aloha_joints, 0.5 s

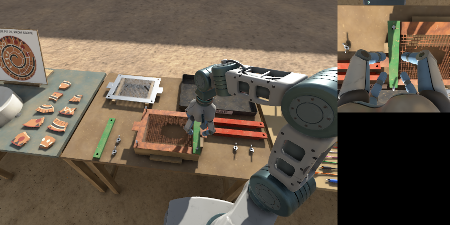R joints 35 -76 7 116 0 57 -7, 444 115 104, 0 0 -100, 68 74 0, 62, tips 0 -40 157, 40 0 158, 0 41 158, -41 0 158. Torso joints 523. Base. Head 9 50. Camera 16 175 691, 64 10 -77, 16 -99 0
[0.618, -1.320, 0.115, 2.029, -0.002, 0.998, -0.123, 0.39, 0.000, -0.040, 0.157, 0.040, 0.000, 0.158, 0.000, 0.041, 0.158, -0.041, 0.000, 0.158, 0.523, 0.000, 0.000, 0.000, 0.156, 0.872]

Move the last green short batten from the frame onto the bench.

[0.618, -1.323, 0.158, 2.067, 0.004, 0.918, -0.123, 0.30, 0.000, -0.033, 0.157, 0.032, 0.000, 0.158, 0.000, 0.032, 0.158, -0.033, 0.000, 0.158, 0.523, 0.000, 0.000, 0.000, 0.156, 0.872]
